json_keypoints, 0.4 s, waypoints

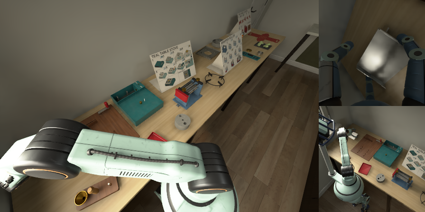R 575 462 48, 65 0 -76, -76 -2 -65, 113, tips 0 -54 151, 64 27 148, -65 27 148. Base. Camera 25 158 700, 46 -43 -78, -69 -73 0
{"arm": {"points": [497.3, 461.7, 139.8, 625.8, 463.0, 91.5, 524.1, 460.2, 5.1], "thumb": [0.0, -53.6, 151.2], "index": [64.5, 26.7, 148.3], "middle": [-65.5, 27.1, 148.2]}, "base": [0.0, 0.0, 0.000]}

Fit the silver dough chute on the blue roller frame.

{"arm": {"points": [497.6, 459.7, 193.0, 618.4, 443.3, 137.5, 527.6, 459.2, 62.5], "thumb": [0.0, -53.5, 151.2], "index": [34.6, 19.9, 150.3], "middle": [-35.9, 20.5, 151.0]}, "base": [0.2, 0.1, 0.000]}
